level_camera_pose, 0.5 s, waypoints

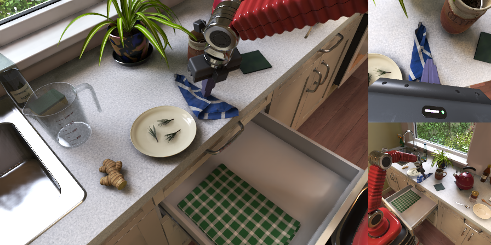R 27 566 607, -15 94 29, 92 2 39, 0. Camera 882, -5 76 65, 100 7 0
R507642402485594529592502539000

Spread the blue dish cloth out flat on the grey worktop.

R507643402485594529592502539000
